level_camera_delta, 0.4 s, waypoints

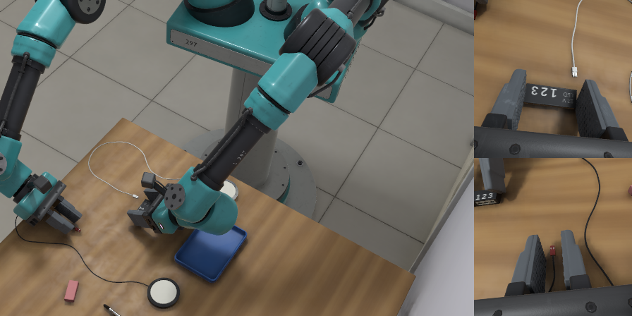R -221 1248 780, 80 48 -36, -40 0 -91, 20. L -73 1252 828, -73 57 39, 47 0 88, 54. Camera 1278, 8 79 61, 100 -10 0

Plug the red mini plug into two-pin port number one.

R509507499500500500495 L500502500500500499490
